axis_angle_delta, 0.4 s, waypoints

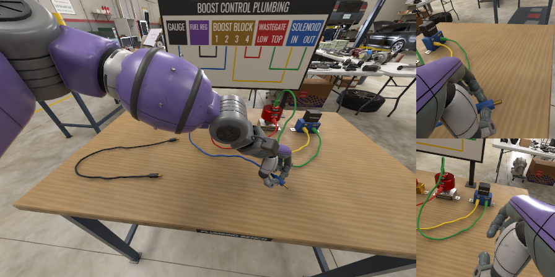R 424 -404 1041, 8 40 -91, 98 -19 0, 14, tips 17 27 106, 17 68 108, 6 44 74, -10 40 66. L 413 -146 923, -32 -26 -91, -64 77 0, 2, tips 18 -34 106, 18 -57 107, 7 -45 62, -10 -44 55. Base. Camera 197 9 1228, 77 8 -63, 10 -100 0

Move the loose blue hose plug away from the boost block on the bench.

right position: 0.0 0.0 0.0; rotation: 0.98 -0.17 0.14 0.1; gripper: 1.4; thumb: 0.0 0.0 0.0; index: 0.0 0.0 0.0; middle: 0.0 0.0 0.0; ring: 0.0 0.0 0.0
left position: -3.1 -7.7 -3.3; rotation: -0.06 0.01 -1.00 5.2; gripper: 0.0; thumb: 0.2 -1.6 -0.9; index: 0.4 1.5 -1.0; middle: 0.0 0.1 0.1; ring: 0.0 0.0 0.0
base: 0.0 0.0 0.0
